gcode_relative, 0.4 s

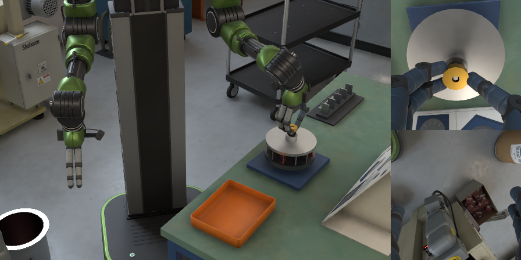R 398 -282 73, 27 -5 -96, 96 -9 27, 126, tips 0 -75 146, 12 74 147, -12 74 147. L 403 361 147, 1 0 -100, -49 87 0, 21, tips 0 21 144, 12 -18 146, -12 -17 146. Base. Camera 1739 -213 1084, -82 17 -55, 21 98 0

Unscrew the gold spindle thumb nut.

T2 G91 G1 X0.1 Y0.0 Z0.8 A-0.1 B0.3 C-24.3 S27.4
T2 M100 (thumb) 0.0 11.0 2.9
T2 M100 (index) 0.0 -10.7 2.4
T2 M100 (middle) 0.0 -10.1 2.7
